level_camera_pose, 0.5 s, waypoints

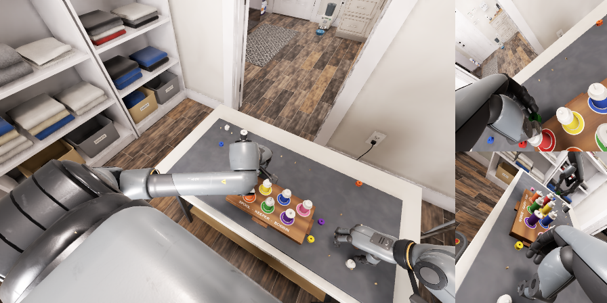R 357 631 115, 0 100 0, -68 0 73, 40, tips 17 18 124, 26 75 124, 6 75 124, -13 41 67. L 113 584 365, 0 100 1, -56 1 -83, 13, tips 17 -31 124, 25 -62 124, 6 -60 125, -14 -43 57. Camera 724, 0 80 61, 100 0 0
R589658279500600500432500573040t500500500i500500500m500500500r500500500 L528646341500600501444501417013t500500500i500500500m500500500r500500500

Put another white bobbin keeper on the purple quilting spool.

R599665271500600500425500566040r500499499 L536645319500600500425500434000t500493498i500503499m500504498
